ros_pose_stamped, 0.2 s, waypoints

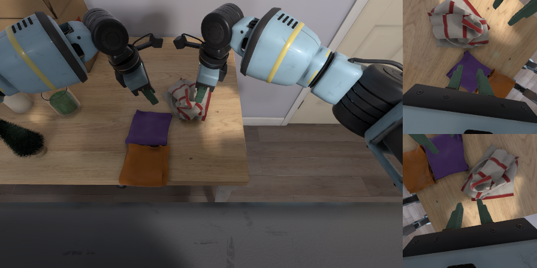R 570 4 906, 2 23 -97, 99 -12 -1, 32. L 562 143 906, 8 -23 -97, -93 -36 1, 32. Base. Head 0 58. Camera 164 0 1337, 53 0 -85, 0 -100 0
right_pose: {position: {x: 0.5703, y: 0.0039, z: 0.9056}, orientation: {x: -0.742, y: -0.659, z: -0.086, w: 0.081}}
right_gripper: {position: 0.0323}
left_pose: {position: {x: 0.5621, y: 0.1434, z: 0.9062}, orientation: {x: 0.817, y: -0.563, z: 0.099, w: 0.074}}
left_gripper: {position: 0.0319}
base: {forward: 0.0000, left: 0.0000, turn_left: 0.000}
head: {pan: -0.001, tilt: 1.018}

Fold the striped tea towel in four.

right_pose: {position: {x: 0.6052, y: -0.0342, z: 0.9081}, orientation: {x: -0.766, y: -0.636, z: -0.065, w: 0.057}}
left_pose: {position: {x: 0.5849, y: 0.1182, z: 0.9085}, orientation: {x: 0.874, y: -0.476, z: 0.083, w: 0.044}}
base: {forward: 0.0000, left: 0.0003, turn_left: 0.000}
